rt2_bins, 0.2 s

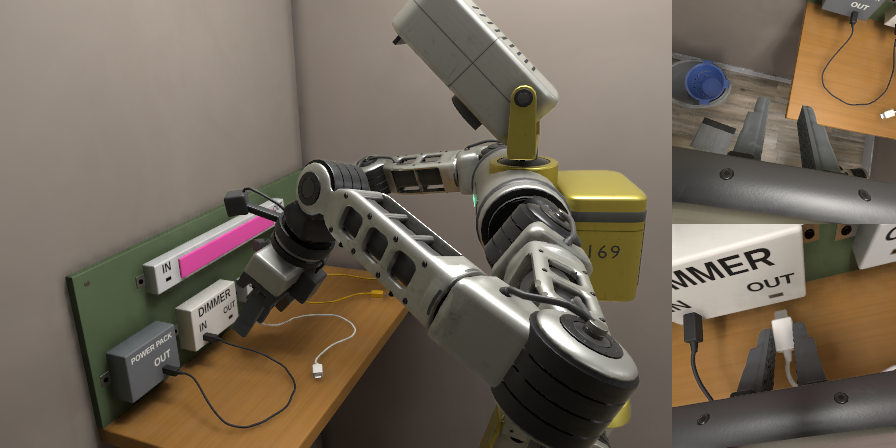R 560 -107 71, 66 -16 -73, -24 -97 0, 18. L 388 317 290, 56 -14 -82, -24 -97 0, 28. Base. Camera 147 926 614, 20 -93 -31, -98 -19 -5

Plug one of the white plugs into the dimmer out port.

0 135 127 129 128 128 128 234 128 128 128 128 128 128 191 128 128 128
